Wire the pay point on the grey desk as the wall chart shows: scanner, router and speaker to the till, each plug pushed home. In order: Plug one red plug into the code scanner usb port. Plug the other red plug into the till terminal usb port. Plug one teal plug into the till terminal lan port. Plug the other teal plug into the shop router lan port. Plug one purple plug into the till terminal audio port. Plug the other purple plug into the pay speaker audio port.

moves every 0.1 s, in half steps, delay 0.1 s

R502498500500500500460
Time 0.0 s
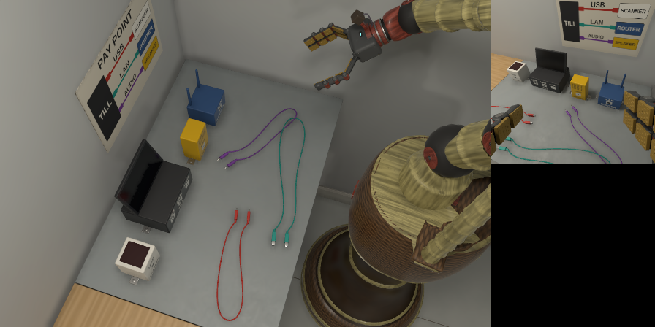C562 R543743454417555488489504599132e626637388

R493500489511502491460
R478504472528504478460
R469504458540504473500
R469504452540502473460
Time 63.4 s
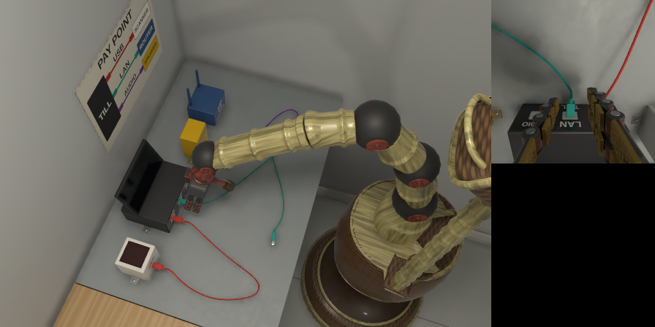C562 R464825394474597501482496402042e574715393

R557470486514466549500
R565472485519462544500
R573474483524456532500
R582478480531452520500
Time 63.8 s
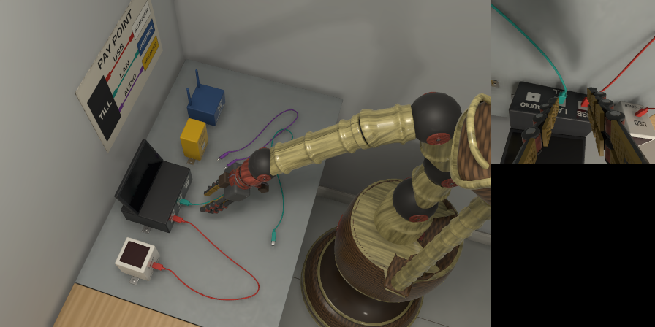C562 R476819390442582499509505401042e602707392

R584482478533450508500
R586488478536450501500
R584492480536450499500
R584496480536450499500
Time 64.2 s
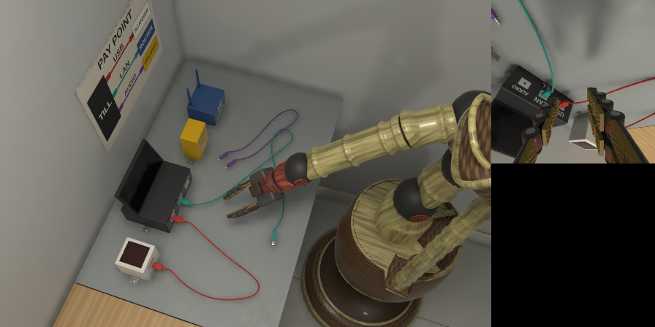C562 R494816386437578497543531415042e623705392

R586498478534450497500
R588502478534450497500
R590508477537450493500
R592516475537450487500
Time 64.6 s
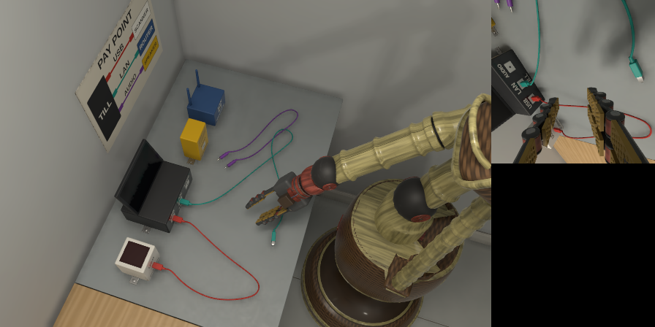C562 R513817381440580494570549447042e641706393

R588526474535456483500
R580536478536464481500
R557542484529474482500
R533544490521484484500
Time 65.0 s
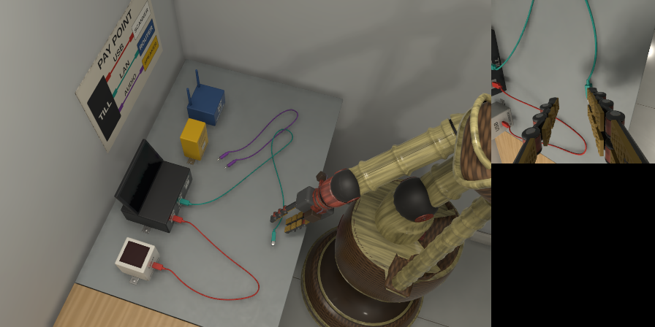C562 R530823376450587500586549485042e650708398

R512538495511492489500
R500530498
R498514500
R502502502
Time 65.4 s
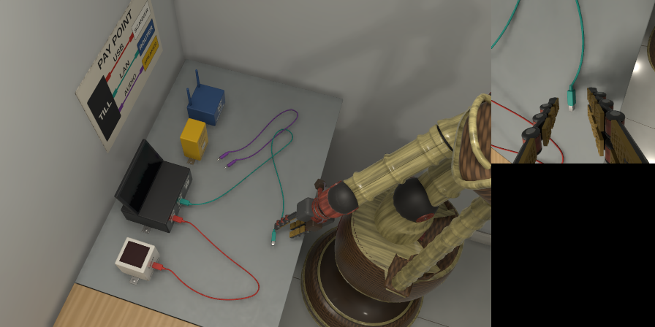C562 R532831375456589504589545493042e644707398

hold
hold
R496506500500500500475
R490518499500502500500
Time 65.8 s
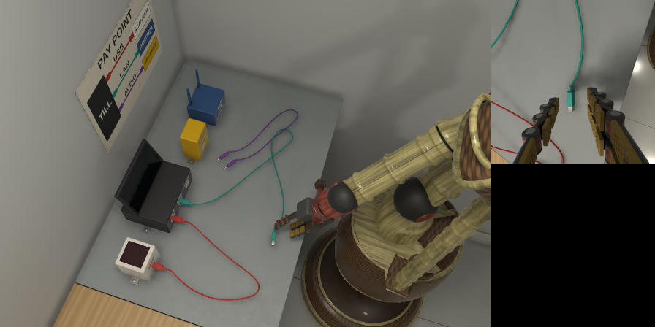C562 R532831375455589504589545493042e643707398

R486522499500502502500
R488520501500502502500
R490518501
R492516501
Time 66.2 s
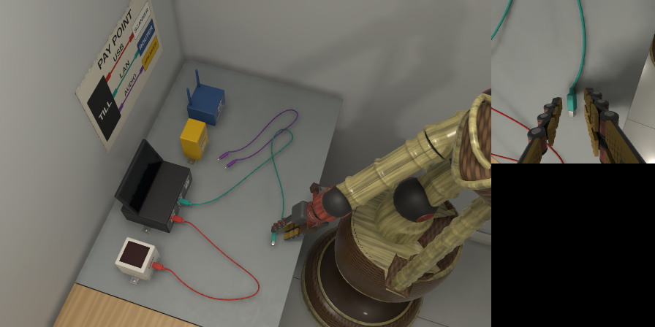C562 R529837375455589504589545492028e637707396

R494516502
R496512502
R498512502
R500512502
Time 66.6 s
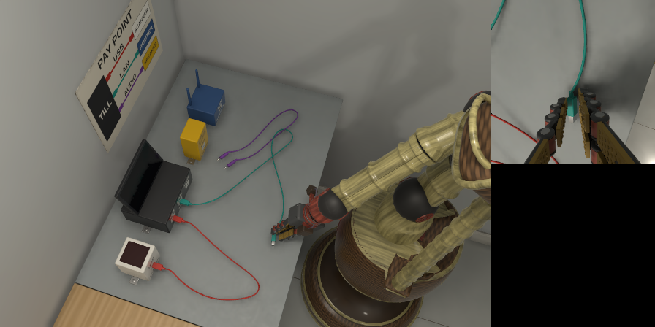C562 R527840375455589504589545492017e632708394

R496506502
R494500502498500496500
R490502503499500490500
R490502503499500486500
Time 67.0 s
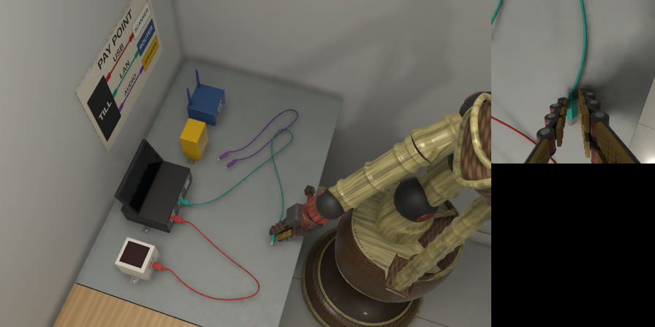C562 R525841375457590504590544491017e629707393

R492502503499500482500
R494502504500500478500
R496504504498502474500
R494500504496500470500
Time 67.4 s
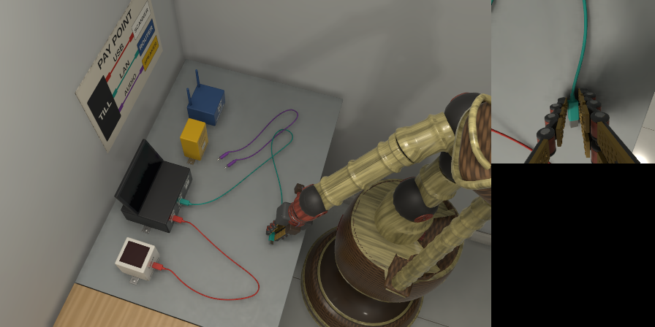C562 R523842376470595503595530491017e620705391

R494498502496500470500
R494498500498500472500
R498498500498500474500
R498498502498500478500
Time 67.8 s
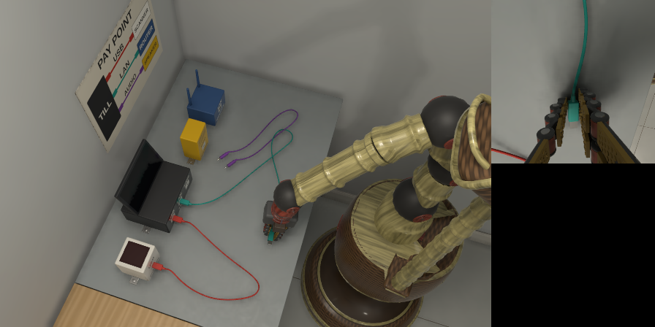C562 R521843376491600501599509490017e608706389

R500498502497500486500
hold
hold
hold
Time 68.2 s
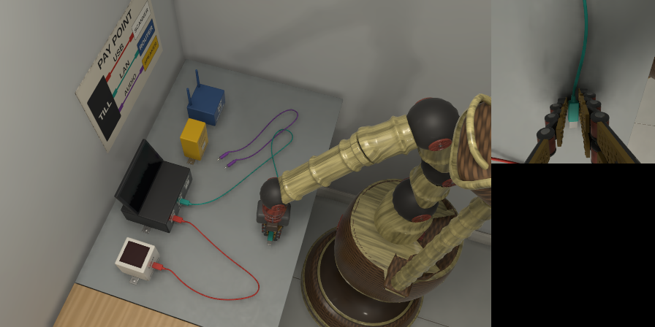C562 R521843376501600500600499490017e601707389

hold
R502498500500500502496
hold
hold
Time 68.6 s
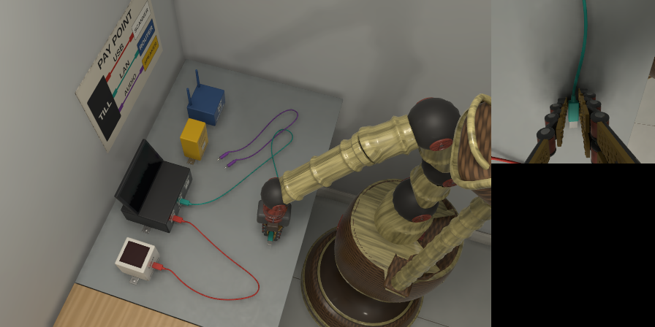C562 R521843376500600500600500490017e601707389

R502500502
R502502502
R502504502
R502506500
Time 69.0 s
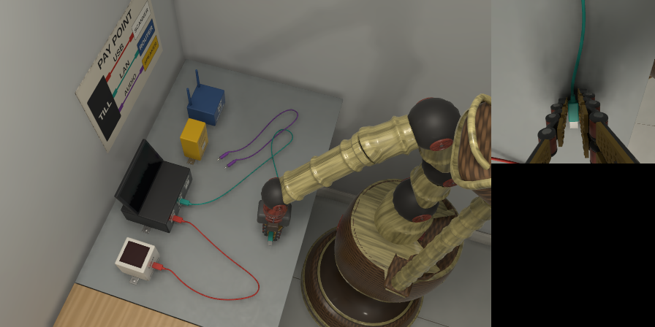C562 R521843376500600500600500490015e601707389

hold
hold
R504506502502500500493
R504506502502500500493
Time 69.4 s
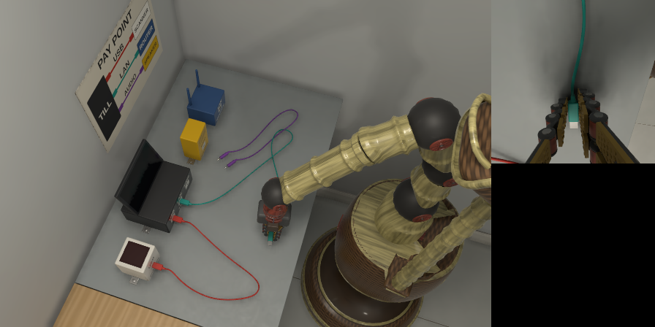C562 R521843376500600500600500490015e601707389

R504506502500500500493
hold
hold
hold
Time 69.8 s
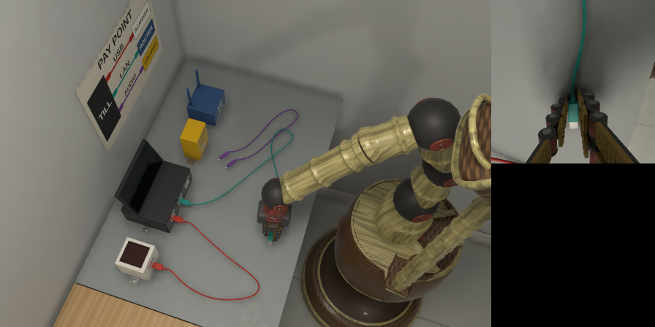C562 R521843376499600500600501490014e601707389

R504504500
R502488504500502504500
R501462508499504512500
R499434518496510528500
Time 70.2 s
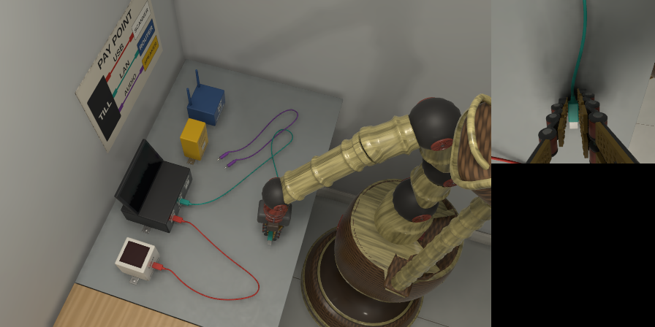C562 R520842376497600500599503490014e602707389

R495418534493518544500
R492416554492526552500
R487424569492532554500
R482436581492536548500
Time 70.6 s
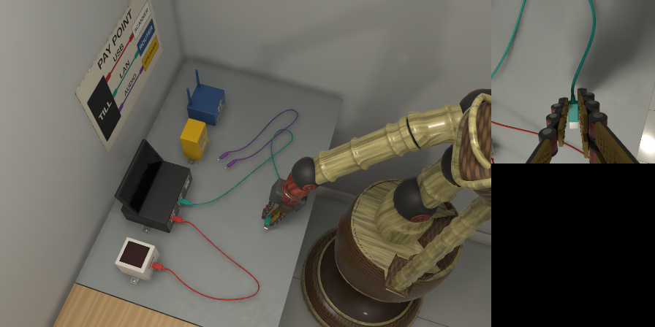C562 R519826385466594497591533474014e627704392

R479446593493540542500
R477454601494544532500
R478464605492546521500
R478472609489548513500
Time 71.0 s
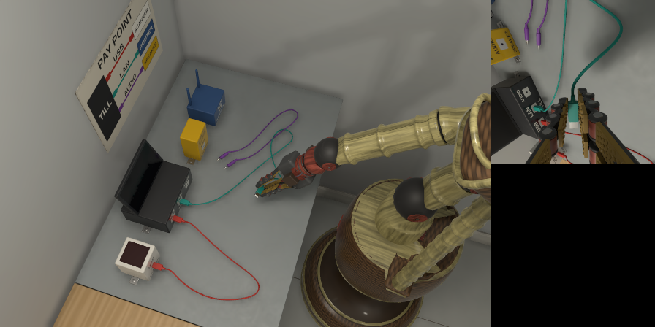C562 R514815404441581506567552447014e643706390

R480478613485550507500
R480486613484550505500
R480490613483548507500
R478498613483548507500
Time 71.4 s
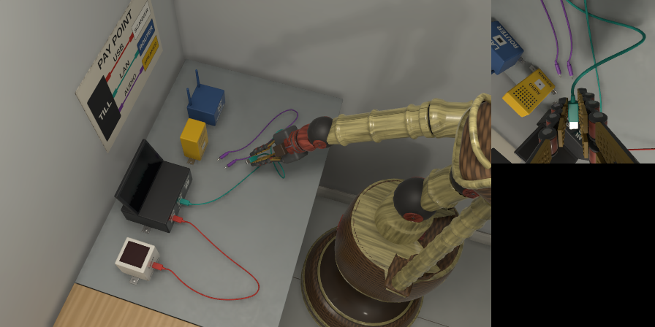C562 R509812427441579517541547422014e637705388

R478502613483548509500
R476508611482548505500
R476514609480546499500
R474522608477544488500
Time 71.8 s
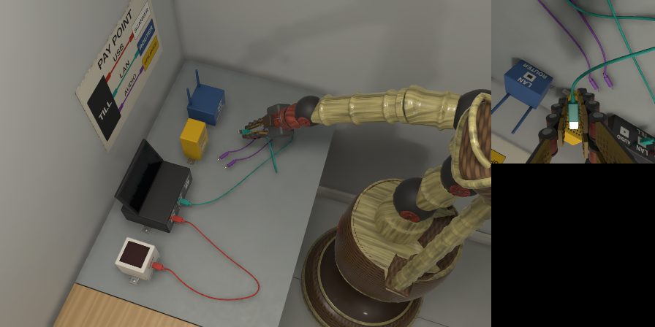C562 R503813449445580526509536407014e624704392

R474530604472542478500
R473538594468538470500
R474544582467532463500
R475548568469528460500
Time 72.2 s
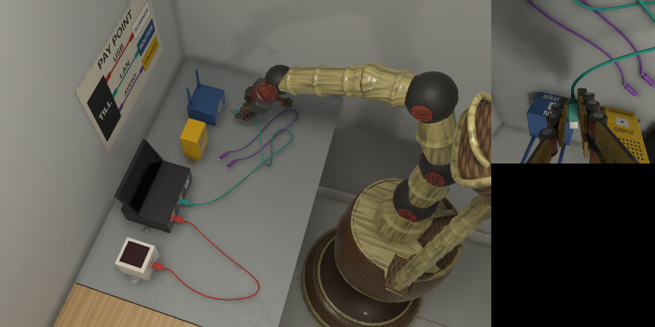C562 R497819470468593520486516402014e602707406

R478548555471524460500
R481546539476518466500
R484540523484510477500
R489530511491504487500
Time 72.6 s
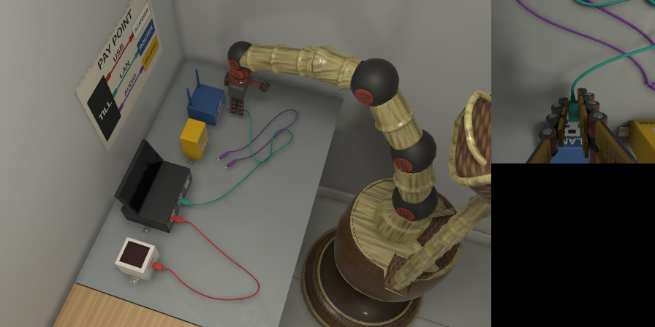C562 R492830481497600503473502404014e578718424

R494520506
R496512502
hold
R500500500
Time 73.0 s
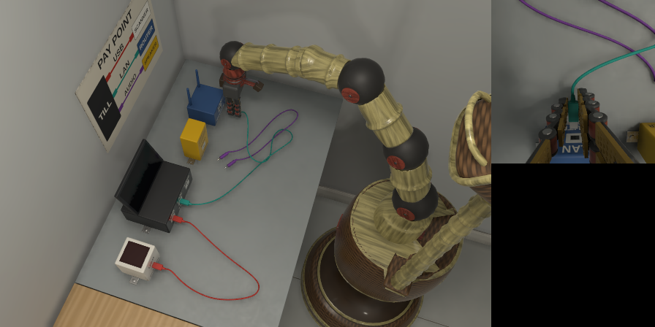C562 R490834482500600500472500404014e571723428

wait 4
R502496498
hold
hold
hold
R496498500
R490498501502502500500
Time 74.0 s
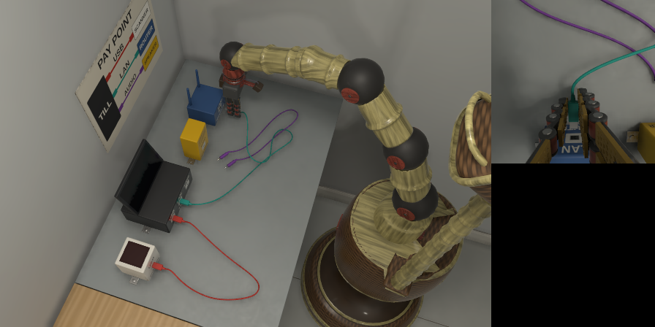C562 R490834482500600500472500404014e571724429

R486498501
R488496501
R490496503
R490496503
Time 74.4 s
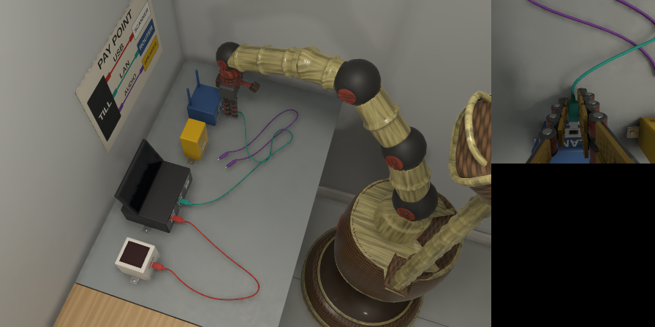C562 R487835483500600501471501404014e569725429

R492498503
R494498502
R494496502
R494494502
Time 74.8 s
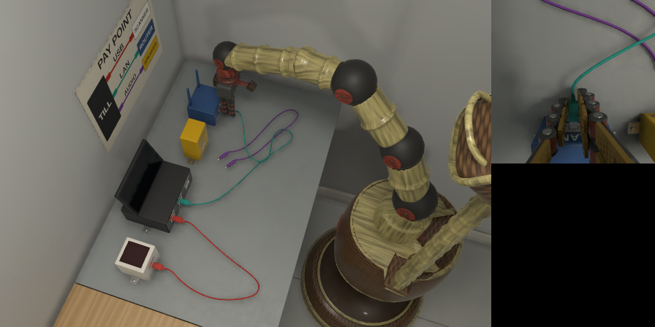C562 R485835484501600501471501404014e567726430

hold
hold
hold
R492496501
R486496503
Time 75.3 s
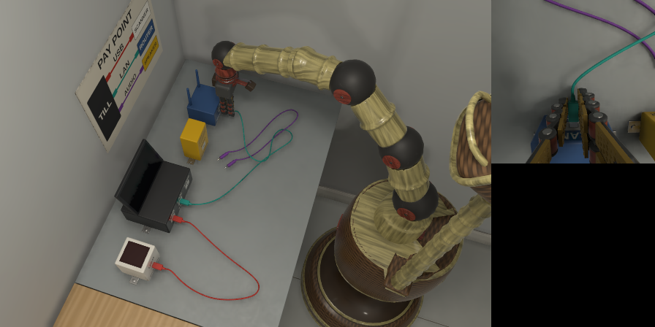C562 R485835484501600501471501404014e567727430

R484496503
R484498505
R484498505
R492498501
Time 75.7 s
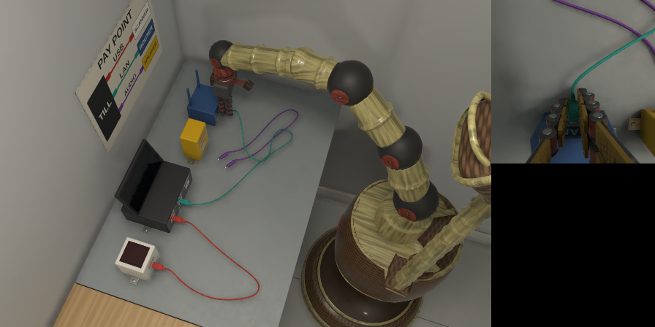C562 R483835484501600501471501404014e565728431

R498498500
R502498498
R504496498
hold
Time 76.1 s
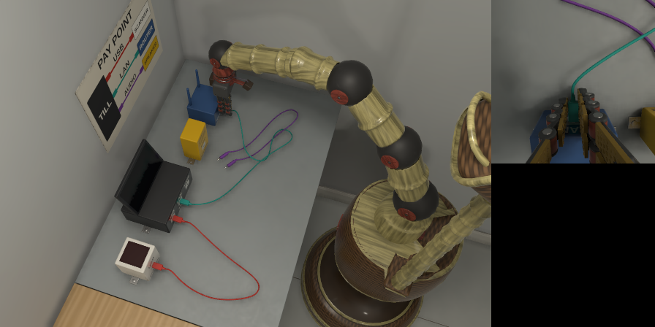C562 R483835484501600501471501404014e565728431

hold
R502496496500500500528
hold
hold
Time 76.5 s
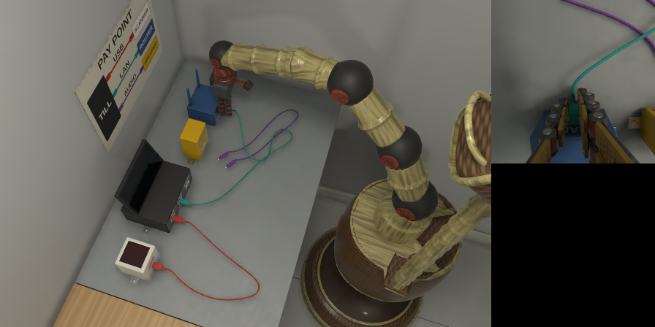C562 R483835484501600501471501404014e565728431

hold
hold
hold
hold
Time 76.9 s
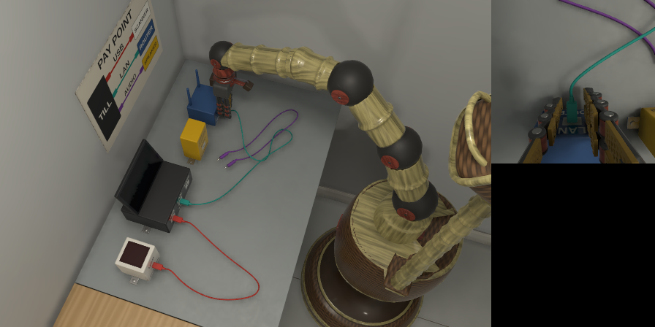C562 R483835484501600501471501404036e566727430

hold
R506484496502500504500
R513458491505498508500
R517442485513494519500
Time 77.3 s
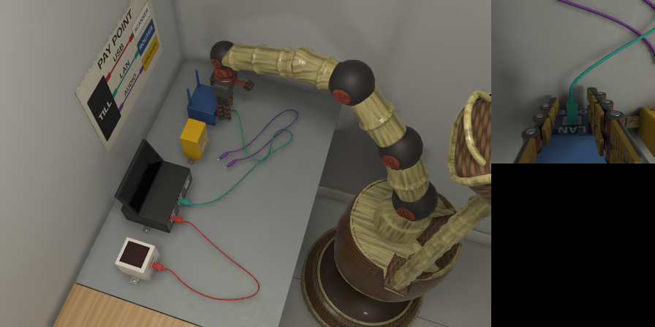C562 R483833484499600502471501404042e567727430

R513448481523490536500
R510460479533486547500
R508462475536484549500
R509460465537478545500
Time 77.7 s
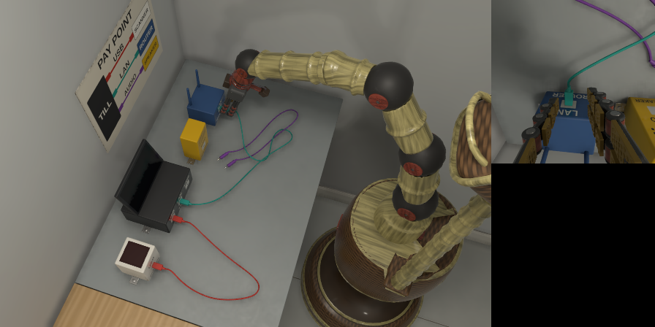C562 R485823480471594519478513403042e584714418

R510460453537470539500
R511462433536462525500
R512468415532452504500
R511480401525448488500
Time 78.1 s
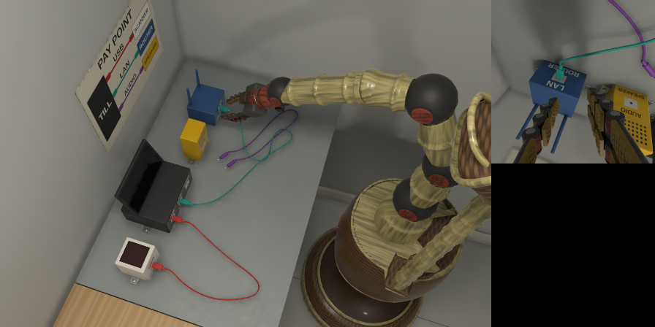C562 R487816468444577531496535406042e603708405

R508498398522446480500
R507514408512452469500
R505524428497462456500
R504530448488472445500
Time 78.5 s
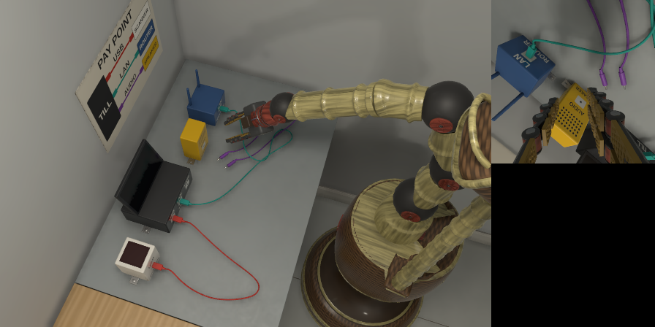C562 R489816448449583522536544417042e609706399

R505536462482478441500
R506536470480482440500
R508536479480486444500
R507534486483490459500
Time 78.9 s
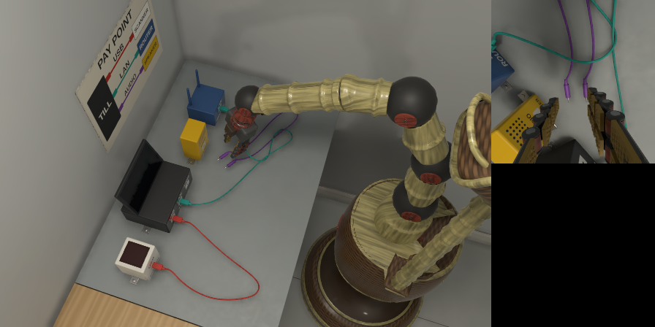C562 R490824440486599506561513422042e592709404

R505532492492496479500
R504520496
R506508498
hold
